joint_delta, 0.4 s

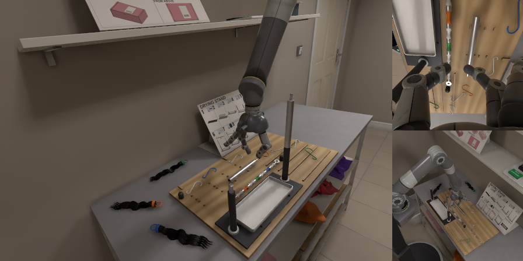R joints 28 50 8 112 -30 22 14, 513 -176 137, 1 -3 -100, 95 -32 1, 26, tips 0 -26 176, 30 119 162, 0 23 178, -30 125 157. Torso joints 990. Base. Camera 314 541 588, 49 -76 -42, -86 -49 -12

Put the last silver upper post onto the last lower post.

R724618659398603559227501t500500500i500502498m500500500r500501500 B500500500
